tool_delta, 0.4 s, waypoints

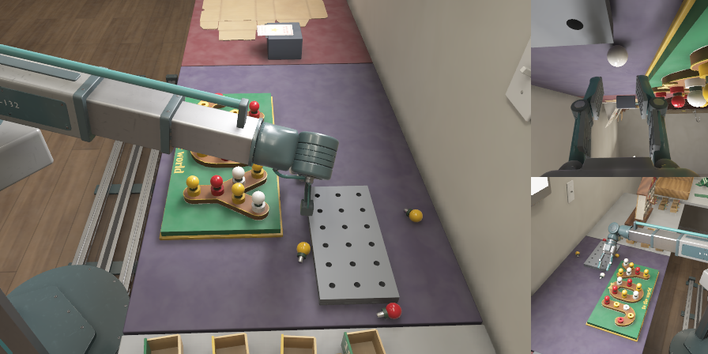R 83 636 716, 0 71 71, -100 0 0, 39. Base. Camera 1457, 0 69 73, 100 0 0

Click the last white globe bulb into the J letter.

R519497537502500502500 B500500500
